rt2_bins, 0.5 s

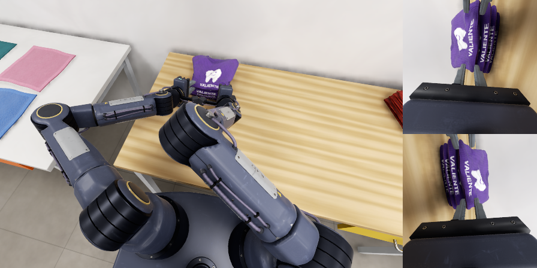R 621 54 916, 87 21 -44, 45 -2 89, 20. L 624 180 916, 86 -24 -44, -45 1 -89, 20. Base. Head 12 60. Camera 39 16 1546, 49 10 -87, 21 -98 0

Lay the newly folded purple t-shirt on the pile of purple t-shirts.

0 131 96 146 133 148 135 208 133 160 146 124 151 120 209 128 128 128 128 128
